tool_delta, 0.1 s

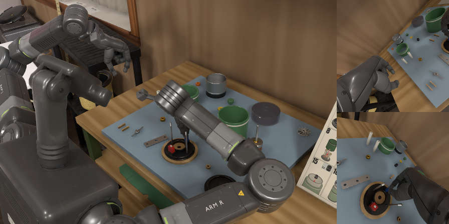R 14 666 807, 0 100 0, 45 0 89, 0, tips 14 41 124, 16 54 125, 6 44 72, -10 41 63, -21 39 57. L -196 551 1009, 0 100 0, -86 0 -50, 11, tips 15 -28 124, 15 -65 125, 6 -44 74, -10 -40 66, -22 -39 59. Base. Camera 745, -4 59 81, 100 6 0

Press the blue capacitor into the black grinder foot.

R500500498500499500503t501493500i499506500m500500501r500500501l500500501 L500500500500500500499t500501500i500500500m500500500r500500500l500500500 B500500500
